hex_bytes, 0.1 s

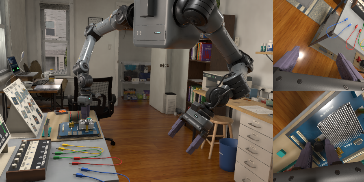R -289 432 1470, 0 100 0, -22 0 -98, 33. L 171 346 881, -59 80 -10, -51 -28 81, 94. Camera 517, 1 18 98, 100 -3 0

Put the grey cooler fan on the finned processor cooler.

8008007DA80080073EA5A800800800800800800000
